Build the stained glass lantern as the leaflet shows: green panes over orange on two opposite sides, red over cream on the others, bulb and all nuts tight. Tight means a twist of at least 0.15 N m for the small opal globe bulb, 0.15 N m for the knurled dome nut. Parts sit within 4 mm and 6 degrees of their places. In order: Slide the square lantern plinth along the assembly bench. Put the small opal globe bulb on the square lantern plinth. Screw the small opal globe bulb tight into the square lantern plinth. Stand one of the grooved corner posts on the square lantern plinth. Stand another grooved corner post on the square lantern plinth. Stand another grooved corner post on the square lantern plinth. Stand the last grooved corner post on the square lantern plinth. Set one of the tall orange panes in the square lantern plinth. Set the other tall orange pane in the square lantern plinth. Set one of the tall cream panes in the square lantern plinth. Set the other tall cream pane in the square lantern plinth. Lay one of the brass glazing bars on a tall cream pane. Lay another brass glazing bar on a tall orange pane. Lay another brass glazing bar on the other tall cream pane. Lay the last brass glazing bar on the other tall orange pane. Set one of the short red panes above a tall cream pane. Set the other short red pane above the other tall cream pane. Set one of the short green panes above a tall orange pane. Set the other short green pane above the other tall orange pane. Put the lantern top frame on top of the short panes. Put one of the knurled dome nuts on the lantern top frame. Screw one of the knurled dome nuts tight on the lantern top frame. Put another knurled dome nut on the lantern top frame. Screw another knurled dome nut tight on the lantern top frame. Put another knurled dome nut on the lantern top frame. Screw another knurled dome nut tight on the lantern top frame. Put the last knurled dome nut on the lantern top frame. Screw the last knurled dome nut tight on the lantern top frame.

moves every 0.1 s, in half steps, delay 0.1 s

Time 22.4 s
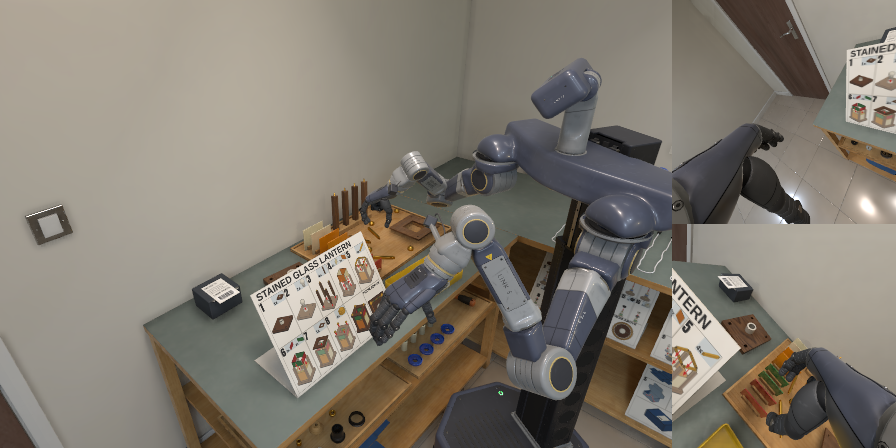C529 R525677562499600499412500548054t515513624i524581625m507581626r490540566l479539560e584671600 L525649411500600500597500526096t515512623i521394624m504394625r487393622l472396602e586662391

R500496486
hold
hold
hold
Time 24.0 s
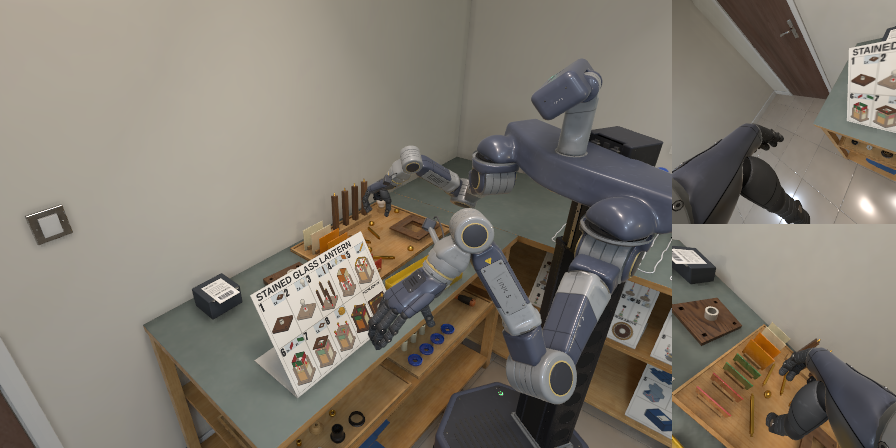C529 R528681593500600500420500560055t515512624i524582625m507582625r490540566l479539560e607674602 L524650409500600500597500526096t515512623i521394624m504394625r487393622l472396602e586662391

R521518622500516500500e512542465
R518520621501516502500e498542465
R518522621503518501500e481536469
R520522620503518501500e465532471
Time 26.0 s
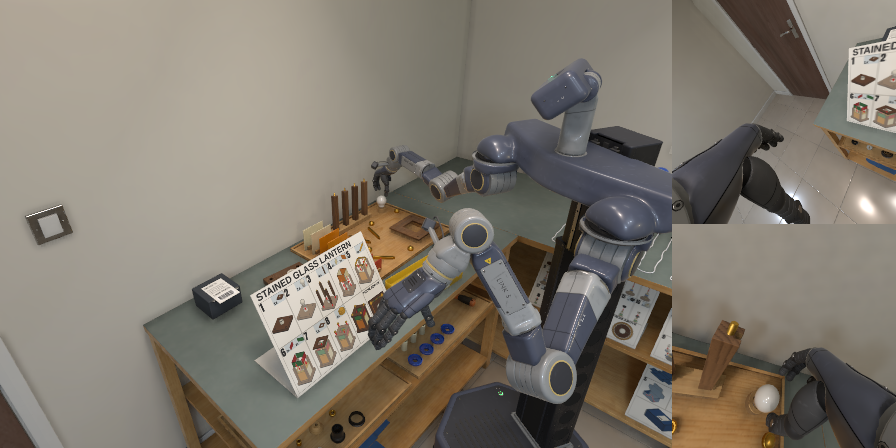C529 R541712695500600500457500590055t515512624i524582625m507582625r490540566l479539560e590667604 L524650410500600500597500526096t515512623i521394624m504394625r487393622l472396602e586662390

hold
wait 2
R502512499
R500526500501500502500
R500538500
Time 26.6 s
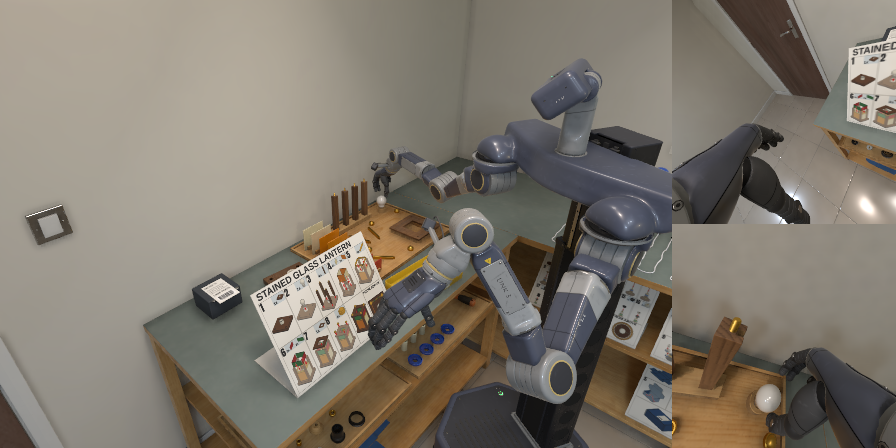C529 R541714695500600500457500590055t515512624i524582625m507582625r490540566l479539560e590667603 L524650410500600500597500526096t515512623i521394624m504394625r487393622l472396602e586662391

R502540499t500505500i500496500m500496500
R503532498t500512500i500488500m500488500
R502520499t500512500i500488500m500488500
R502508499t500504500i499499500m500499499r500500499
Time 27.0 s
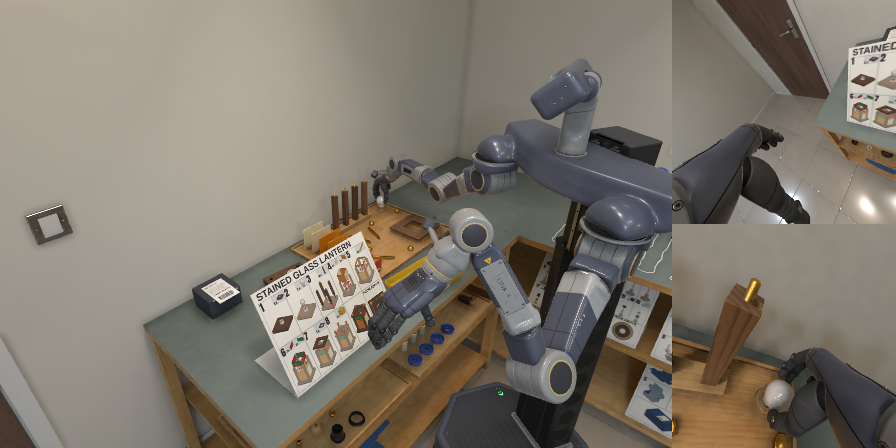C529 R541722695500600500457500590041t515519624i524575625m507575626r490540566l479539560e589668603 L524650410500600500597500526096t515512623i521394624m504394625r487393622l472396602e586662391

Rt500507499i499499500m499499499r500500497l500501498
R504500499t501513497i499496499m499496498l501500497
Ri499494499r500500497l501500497
Rt501512498i499492499m500492499r500500497l501500497
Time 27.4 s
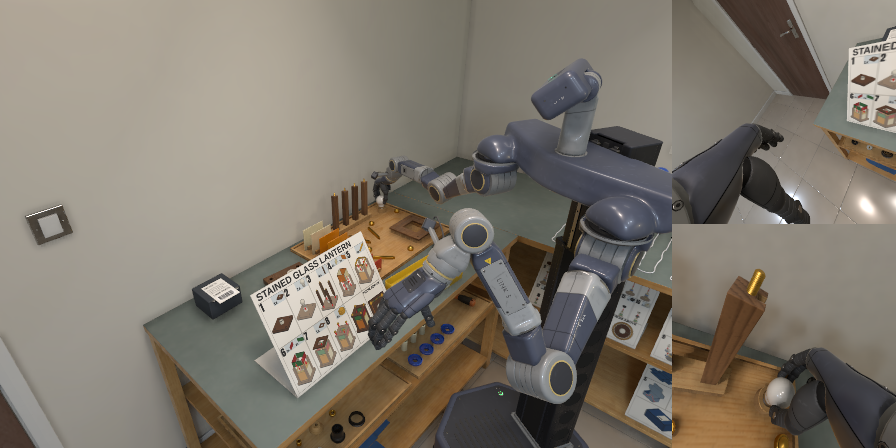C529 R541723695500600500457500590037t515522624i524574625m506574625r490540564l479539558e588668603 L524650410500600500597500526096t515512623i521394624m504394625r487393622l472396602e586662391

Rt501512498m500492498r500500497
Rm500493498r500500497l500500498
Rr500500497l500500498
Rl500500498
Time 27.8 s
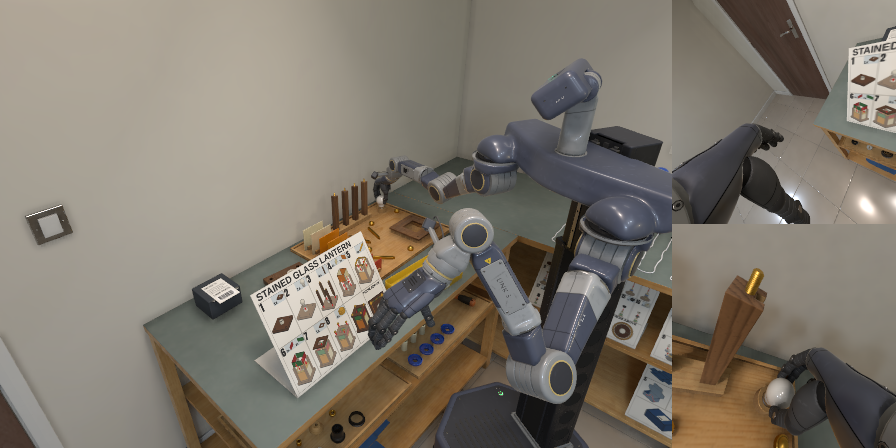C529 R541723695500600500457500590036t515522624i523573625m506572625r490540560l479539555e588668603 L524650410500600500597500526096t515512623i521394624m504394625r487393622l472396602e586662391

Rr500501497l500501498
hold
Re511496505
Rm500495499r499501499l500501499e520492511
Re520488511
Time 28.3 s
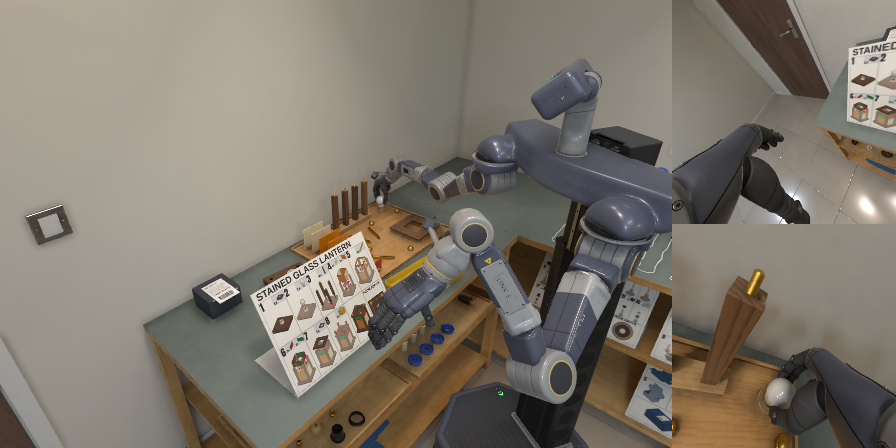C529 R541723695500600500457500590036t515521624i523573625m506572625r490541557l479540552e589668603 L524650410500600500597500526096t515512623i521394624m504394625r487393622l472396602e586662391

Re517486510
Rt500513497r500502499l500501499e517486510
Re517486510
Re515484511
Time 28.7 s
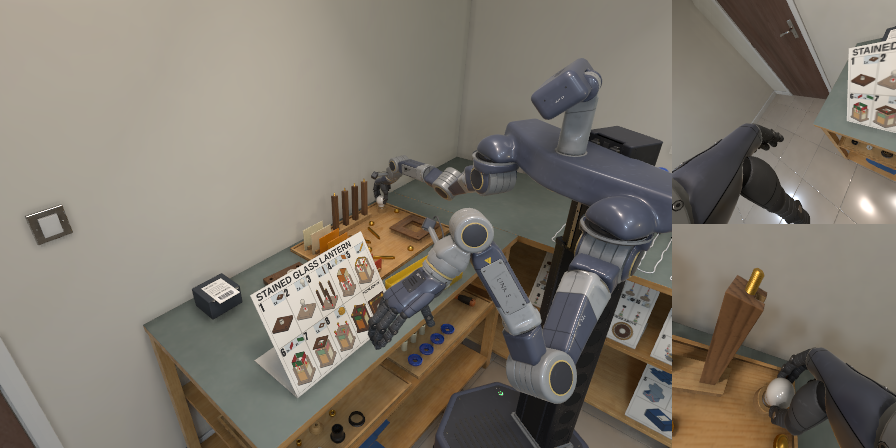C529 R541723695500600500457500590036t515522624i523573625m506572625r490542556l478541551e594665606 L524650410500600500597500526096t515512623i521394624m504394625r487393622l472396602e586662391

Re512482511
Re511482509
Re510480510
Re510480510
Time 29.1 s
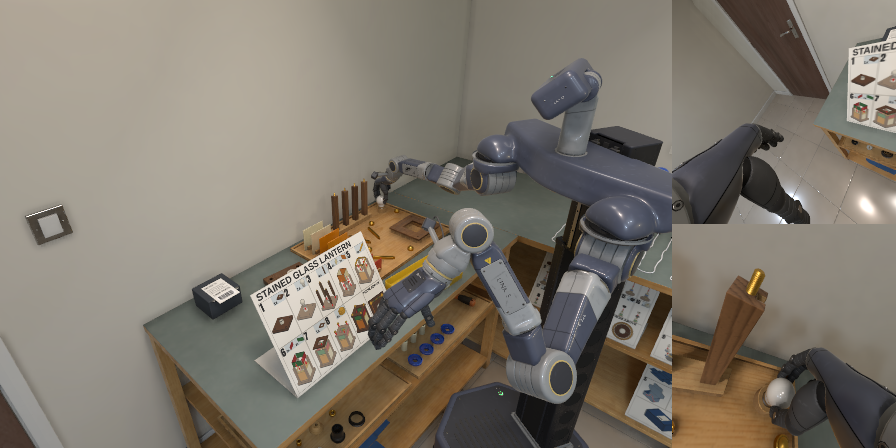C529 R541723695500600500457500590036t514522624i523573625m506573625r490543556l478542551e597661608 L524650410500600500597500526096t515512623i521394624m504394625r487393622l472396602e586662391

Re507480510
Re504478509
Re503476508
Re501478509
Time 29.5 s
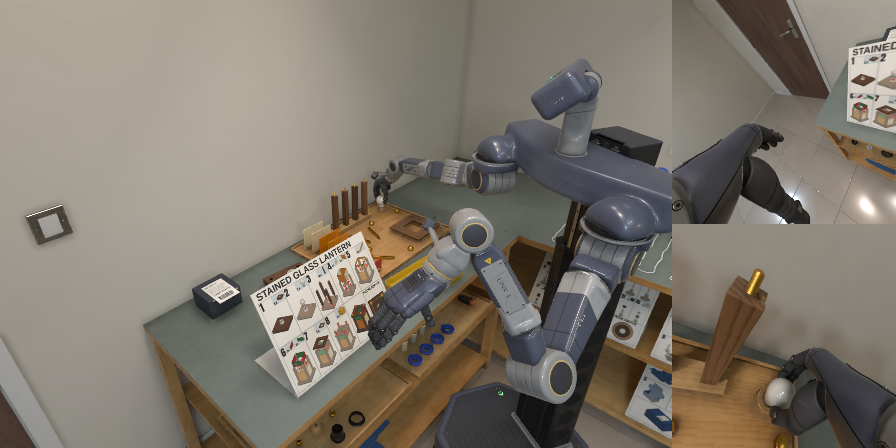C529 R541723695500600500457500590036t514522624i523573625m506573625r490543556l478542551e599657610 L524650410500600500597500526096t515512623i521394624m504394625r487393622l472396602e586662391

Re500480507
hold
hold
hold
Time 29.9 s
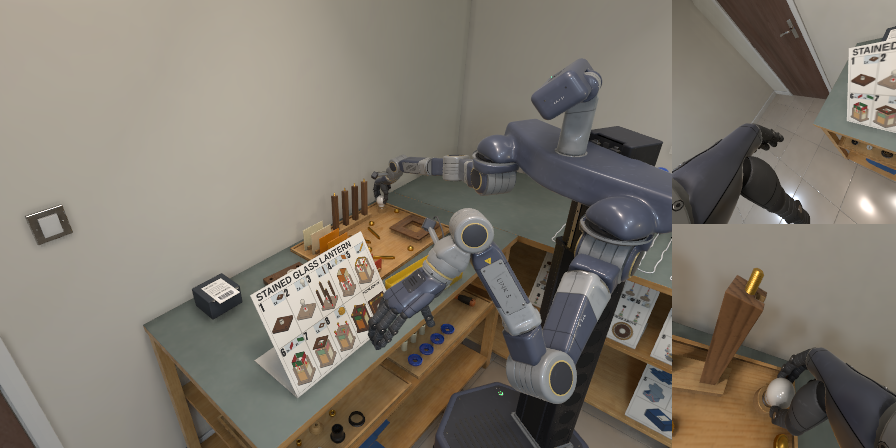C529 R541723695500600500457500590036t514522624i523573625m506573625r490543556l478542551e599653612 L524650410500600500597500526096t515512623i521394624m504394625r487393622l472396602e586662391

hold
hold
R502478499
R502454499
R502424499
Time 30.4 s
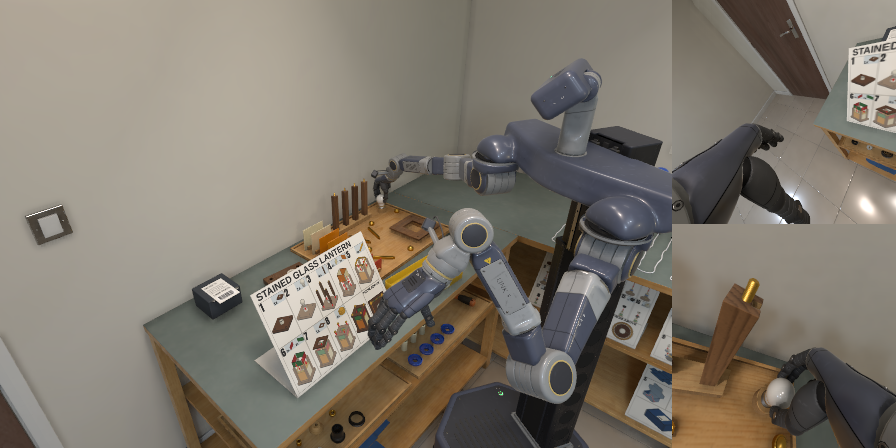C529 R541720696500600500457500590036t514522624i523573625m506573625r490543556l478542551e600652612 L524650410500600500597500526096t515512623i521394624m504394625r487393622l472396602e586662391

R502404496e528450512
R500386493e527442511
R495378486498496501500e521440510
R482386471498490501500e519444506
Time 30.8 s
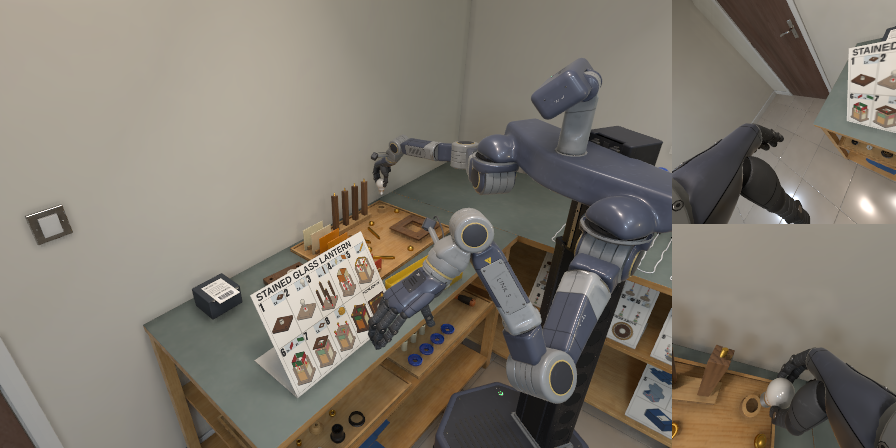C529 R540698695500600501457499590036t514522624i523573625m506573625r490543556l478542551e607642614 L524650410500600500597500526096t515512623i521394624m504394625r487393622l472396602e586662391

R470400453500484500500e518456502
R453420433500476500500e516464501
R443438418500468500500e510472500
R436460403497464499500e503488501
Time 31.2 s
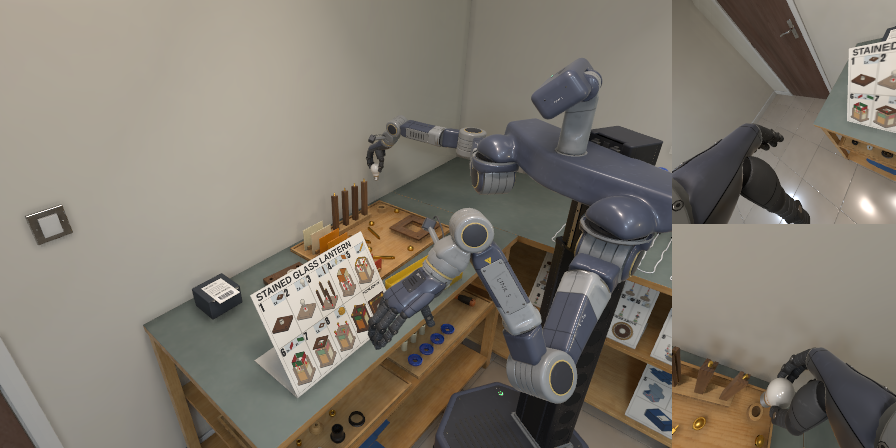C529 R532679683500600501444499583036t514522624i523573625m506573625r490543556l478542551e611631615 L525650410500600500597500526096t515512623i521394624m504394625r487393622l472396602e586662391

R430472398498462501500e497492499
R428490396500460500500e486500500
R428498396500460500500e481506501
R427506395498460501500e472510502
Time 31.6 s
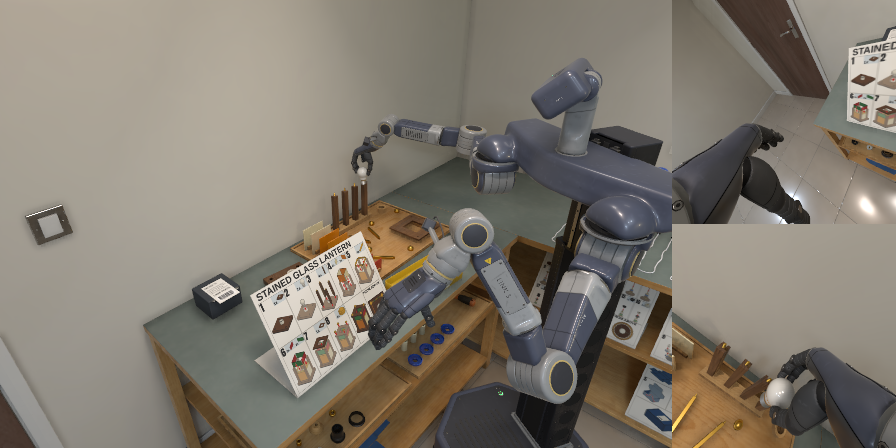C529 R517674660500600501422499563036t514522624i523573625m506573625r490543556l478542551e611629615 L525650410500600500597500526096t515512623i521394624m504394625r487393622l472396602e586662391

R428512396498462501500e462510502
R430520395500462500500
R430524395500462500500
R430526398498462501500
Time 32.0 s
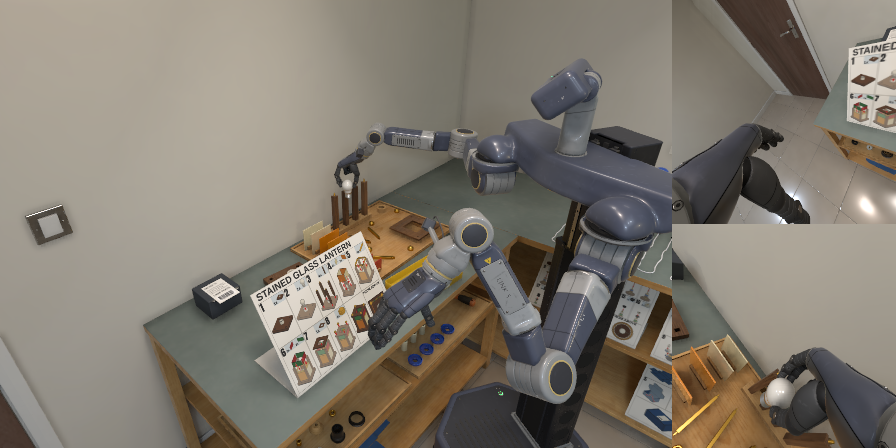C529 R501678637500600501407500537036t514522624i523573625m506573625r490543556l478542551e604632615 L524650410500600500597500526096t515512623i521394624m504394625r487393622l472396602e586662391

R430528398498462501500e437518493
R431530400500462500500e436518488
R432534398500462500500e428522484
R432536398500464500500e426526478
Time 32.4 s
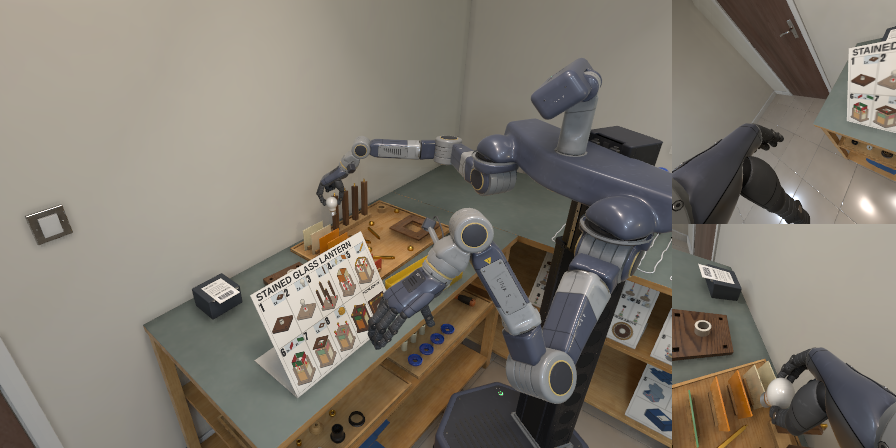C529 R485685614500600500400500508036t514522624i523573625m506573625r490543556l478542551e591637613 L524650410500600500597500526096t515512623i521394624m504394625r487393622l472396602e586662391

R433536400500464500500e425526472
R432538401499464503500e423524466
R432542401499464503500
R435542402500464500500t502513498
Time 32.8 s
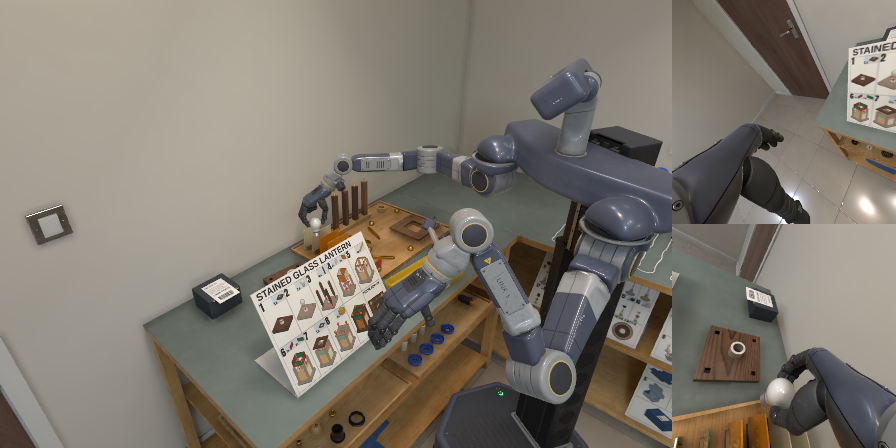C529 R470694592500600500402500480036t514522624i523573625m506573625r490543556l478542551e575642607 L524650410500600500597500526096t515512623i521394624m504394625r487393622l472396602e586662391

R436542403500464500500
R440540410501468502500
R448536422501472502500
R462528441499478503500
